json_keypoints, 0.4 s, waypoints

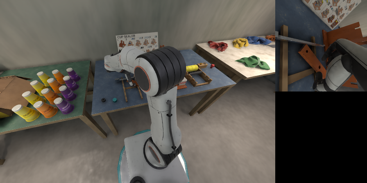R 554 -6 32, -34 -33 -88, 71 -71 0, 27, tips 24 32 155, 23 100 156, 9 62 106, -14 57 94, -30 55 85. Base. Head -15 50. Camera 16 137 587, 62 -17 -77, -26 -97 0
{"arm": {"points": [594.5, 34.1, 137.8, 537.2, 10.7, 32.3, 570.5, -22.7, 32.2], "thumb": [23.5, 32.3, 154.8], "index": [23.5, 100.1, 156.4], "middle": [8.6, 61.5, 105.7], "ring": [-13.7, 57.1, 93.5], "little": [-30.2, 54.9, 84.5]}, "base": [0.0, 0.0, 0.000], "head": [-0.261, 0.874]}

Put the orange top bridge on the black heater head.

{"arm": {"points": [590.6, 26.1, 119.9, 533.6, 2.9, 14.2, 567.3, -30.5, 14.0], "thumb": [23.0, 32.6, 154.8], "index": [23.5, 99.5, 156.5], "middle": [8.5, 61.6, 106.0], "ring": [-13.9, 57.2, 93.5], "little": [-30.0, 54.9, 84.7]}, "base": [0.1, 0.2, 0.000], "head": [-0.259, 0.873]}
